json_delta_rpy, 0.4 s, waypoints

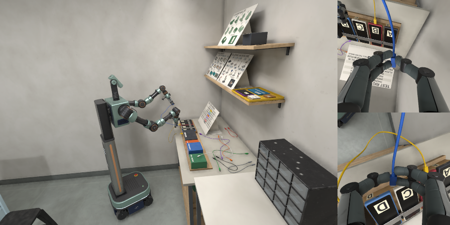R 650 -146 906, 13 33 -93, 63 70 34, 5, tips 0 -13 129, 12 8 130, -12 10 130. L 749 64 1113, 39 -26 -88, 37 92 -11, 3, tips 0 10 145, 12 -10 146, -12 -10 147. Base. Camera -334 -1764 1800, 46 82 -35, 86 -51 -8

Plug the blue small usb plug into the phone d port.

{"right": {"position": {"x": -16.4, "y": -27.7, "z": -8.0}, "rotation": {"roll": -13.7, "pitch": -0.9, "yaw": 10.2}, "grip": 0.00, "thumb": {"thumb_x": 0.0, "thumb_y": 11.0, "thumb_z": -6.5}, "index": {"index_x": 0.0, "index_y": -8.2, "index_z": -4.3}, "middle": {"middle_x": 0.0, "middle_y": -9.6, "middle_z": -4.8}}, "left": {"position": {"x": -14.8, "y": 15.3, "z": -61.9}, "rotation": {"roll": 6.2, "pitch": 7.2, "yaw": 5.9}, "grip": 0.00, "thumb": {"thumb_x": 0.0, "thumb_y": -13.1, "thumb_z": -6.1}, "index": {"index_x": 0.0, "index_y": 10.2, "index_z": -4.2}, "middle": {"middle_x": 0.0, "middle_y": 11.1, "middle_z": -5.0}}}
